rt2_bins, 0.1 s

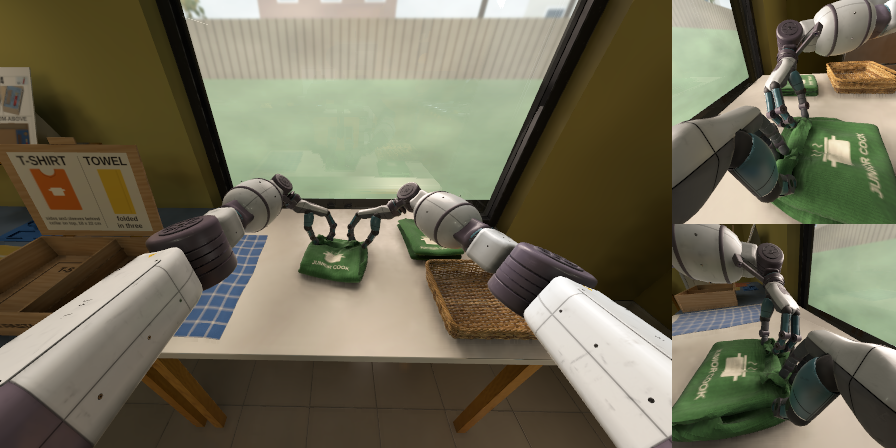R 901 -87 36, -41 36 -84, 61 79 5, 35, tips 22 30 153, 30 86 154, 6 86 154. L 918 50 36, -39 -22 -89, -41 91 -4, 35, tips 21 -30 153, 30 -86 154, 6 -86 155. Base. Head 0 35. Camera 232 0 582, 82 0 -57, 0 -100 0

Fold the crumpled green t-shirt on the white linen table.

0 129 128 130 128 126 128 179 128 128 128 128 128 128 128 128 128 129 128 130 128 126 128 178 128 128 128 128 128 128 128 128 128 128 128 128 128 128
